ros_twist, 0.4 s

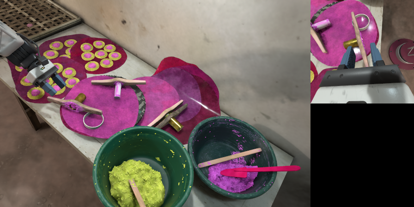R 705 202 143, 13 -80 -59, -97 -23 10, 42. Camera 415 -435 857, 54 34 -77, 63 -77 10

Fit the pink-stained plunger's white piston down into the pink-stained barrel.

twist: {linear: {x: -0.006, y: 0.002, z: -0.021}, angular: {x: -0.19, y: 0.12, z: 0.31}}
gripper: {position: 0.042}
